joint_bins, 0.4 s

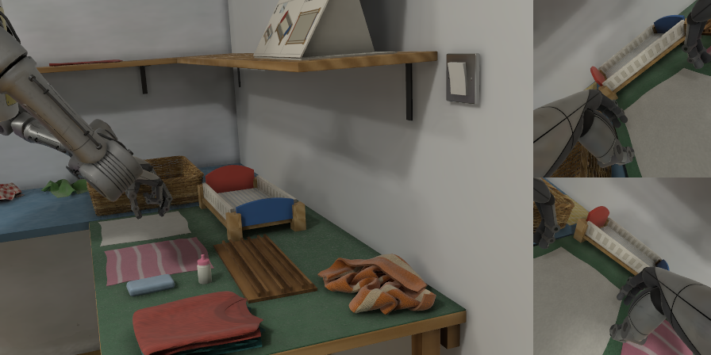R joints 38 8 -90 100 0 -97 102, 423 122 74, 0 1 -100, 100 -2 0, 45, tips 14 20 134, 26 81 135, 7 81 135, -11 44 71. L joints -7 56 -42 123 0 -55 62, 426 330 73, 0 0 -100, -100 3 0, 44, tips 14 -20 134, 26 -81 136, 7 -81 136, -11 -43 71. Torso joints 847. Base. Camera 253 -1503 517, 30 93 -22, 95 -32 -7

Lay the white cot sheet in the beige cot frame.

120 125 116 105 119 145 140 112 128 128 128 128 128 128 128 128 128 128 128 128 124 114 124 102 114 149 127 110 128 128 128 128 128 128 128 128 128 128 128 128 128 128 128 128
